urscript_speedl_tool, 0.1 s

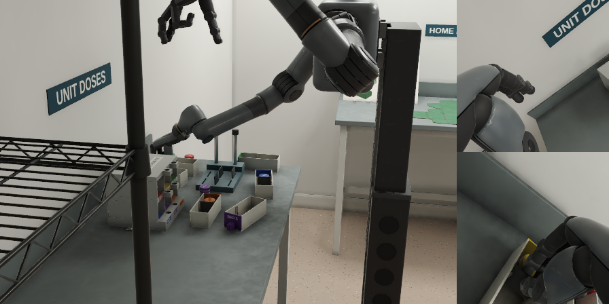R -235 715 1997, -8 100 3, -95 -8 31, 0, tips 17 38 123, 24 54 124, 6 53 124, -13 42 57. L -82 183 1368, 0 100 0, 98 0 -21, 96, tips 17 13 122, 29 -106 123, 6 -107 125, -13 -40 67. Base. Camera 771, 0 31 95, 100 0 0

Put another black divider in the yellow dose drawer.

speedl(in_tool([0.000, 0.000, 0.000, 0.00, 0.00, 0.00]), a=5) # right
rq_move(254) # right
set_thumb([-0.007, -0.042, 0.020]) # right
set_index([0.000, 0.020, 0.004]) # right
set_middle([0.000, 0.015, 0.012]) # right
set_ring([0.000, 0.000, 0.000]) # right
speedl(in_tool([0.000, 0.000, 0.000, 0.00, 0.00, 0.00]), a=5) # left
rq_move(0) # left
set_thumb([0.000, 0.000, 0.000]) # left
set_index([0.000, 0.000, 0.000]) # left
set_middle([0.000, 0.000, 0.000]) # left
set_ring([0.000, 0.000, 0.000]) # left
set_base([0.000, 0.000, 0.00])
